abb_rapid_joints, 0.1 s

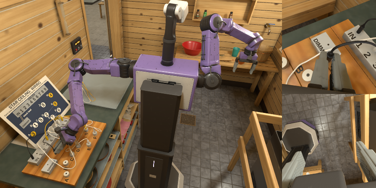R joints 156 -15 -54 116 52 -76 -43, 349 -473 361, 0 0 -100, 0 -100 0, 94. L joints 89 94 -62 113 -44 68 -116, -367 510 129, -56 47 -68, 64 76 0, 10. Torso joints 838. Base. Camera -877 -84 1023, 76 19 -62, 24 -97 1
T_ROB_R: MoveAbsJ [156.2,-14.9,-54.4,115.9,52.5,-76.5,-43.4], vmax, fine, tool0;
T_ROB_R: g_MoveTo 94.0;
T_ROB_L: MoveAbsJ [89.3,93.8,-61.5,112.9,-43.5,68.5,-115.5], vmax, fine, tool0;
T_ROB_L: g_MoveTo 10.4;
Set_torso [838.2];
Set_base [0.0,0.0,0.0];

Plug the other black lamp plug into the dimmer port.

T_ROB_R: MoveAbsJ [156.3,-15.0,-54.4,116.0,52.5,-76.4,-43.4], vmax, fine, tool0;
T_ROB_L: MoveAbsJ [88.9,97.1,-61.8,105.5,-45.1,63.7,-111.5], vmax, fine, tool0;
T_ROB_L: g_MoveTo 0.0;
Set_base [-0.1,0.0,0.0];
